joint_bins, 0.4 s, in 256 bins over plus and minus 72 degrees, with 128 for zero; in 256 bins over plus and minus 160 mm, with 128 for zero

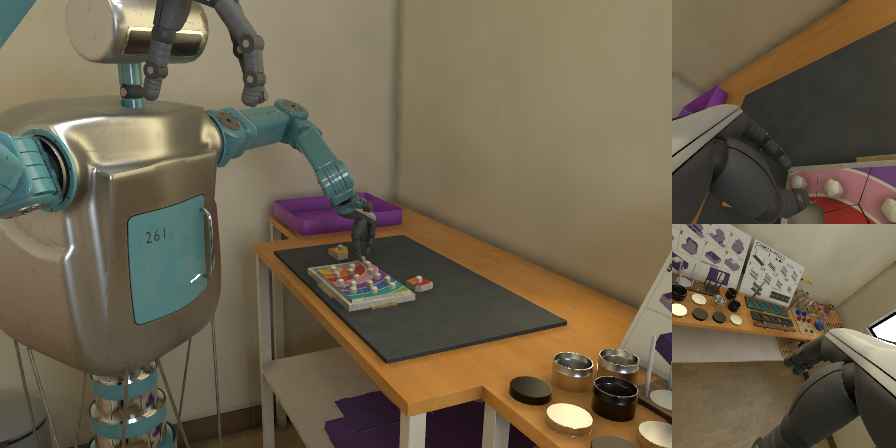R joints 123 53 -55 93 83 -115 36, 467 -322 474, 0 0 -100, 100 0 0, 96, tips 15 -12 123, 21 106 124, 4 106 125. L joints 58 96 -75 137 44 -93 131, 311 486 57, 0 0 -100, -13 -99 0, 15, tips 15 -25 124, 15 -67 125, 7 -44 67. Torso joints 270. Base. Camera 810 -779 496, -40 88 -26, 91 41 0

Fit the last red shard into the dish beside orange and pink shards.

128 128 128 128 128 128 128 255 128 128 128 128 128 128 128 128 128 132 122 138 123 125 141 86 46 128 128 128 128 128 128 128 128 132 128 128 128 128
